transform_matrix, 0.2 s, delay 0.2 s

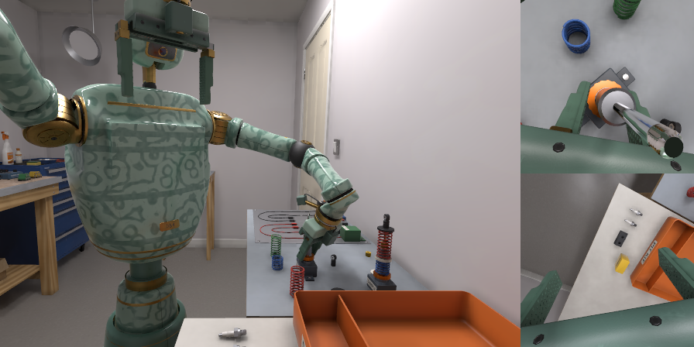R 451 -169 1304, 0 0 -100, 11 99 0, 110. L 433 263 917, -46 7 -89, 13 99 1, 39. Base. Camera 856 -404 1242, -67 73 -13, 73 68 3
right matrix: -0.994 0.113 -0.002 0.451 0.113 0.994 0.000 -0.169 0.002 -0.001 -1.000 1.304; gripper: 0.110
left matrix: -0.878 0.131 -0.460 0.433 0.113 0.991 0.066 0.263 0.465 0.006 -0.885 0.917; gripper: 0.039
base: 0.000 0.000 0.000

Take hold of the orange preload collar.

right matrix: -0.994 0.114 -0.001 0.451 0.114 0.994 0.000 -0.169 0.001 0.000 -1.000 1.304
left matrix: -0.440 0.869 -0.226 0.434 0.768 0.494 0.407 0.263 0.466 0.006 -0.885 0.917; gripper: 0.034
